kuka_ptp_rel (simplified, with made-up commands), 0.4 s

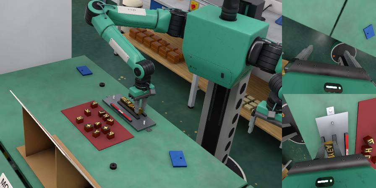R joints 100 42 -118 127 -97 68 8, 431 -161 46, -1 1 -100, 97 -24 -1, 27. L joints 113 78 -100 116 -80 99 -141, 467 424 233, 0 0 -100, 0 -100 0, 110. Torso joints 587. Base. Camera 1672 721 1055, -70 -50 -52, -62 78 9

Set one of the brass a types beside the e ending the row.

R: PTP_REL {A1 -0.79, A2 0.41, A3 -1.16, A4 -0.11, A5 -1.63, A6 -1.13, A7 -0.06}
R: GRIP(0.3)
